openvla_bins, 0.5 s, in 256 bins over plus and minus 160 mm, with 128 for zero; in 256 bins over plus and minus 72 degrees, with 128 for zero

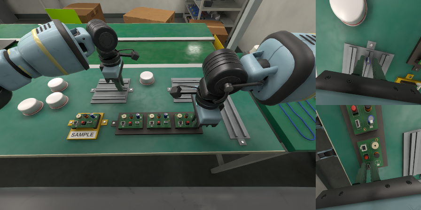R 130 58 403, 0 59 81, -1 -81 59, 12. L -163 -83 514, 0 58 82, 2 82 -58, 24. Base. Head 0 54. Camera 398, 0 -58 -81

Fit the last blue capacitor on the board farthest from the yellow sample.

128 128 128 128 128 128 26 128 128 128 128 128 128 20 128 128 128 128 128
